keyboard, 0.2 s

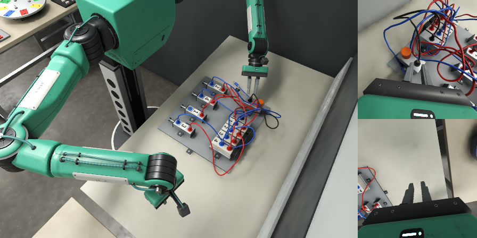R -42 743 218, 2 100 0, -69 1 -72, 20. L 346 857 753, -7 74 -67, -99 0 10, 20. Base. Camera 956, 0 82 57, 100 1 0

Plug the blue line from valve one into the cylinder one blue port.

R> r1 w1 L> d1 r34 w17 i4 l1
